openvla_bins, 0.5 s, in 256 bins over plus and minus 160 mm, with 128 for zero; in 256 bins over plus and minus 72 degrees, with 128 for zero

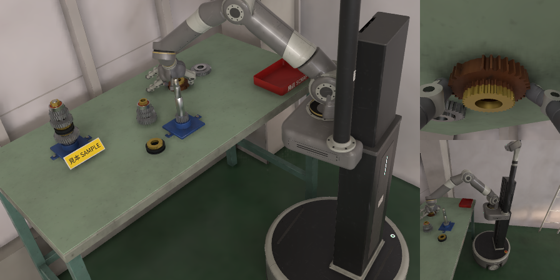R -139 -248 2093, 12 32 94, -99 6 11, 84, tips 0 -56 176, 30 124 157, 0 52 178, -30 127 154. Base. Camera 1094, -11 -78 -61

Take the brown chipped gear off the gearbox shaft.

129 130 130 128 128 128 142 128 97 134 128 127 129 128 174 142 128 128 128 128 128 128
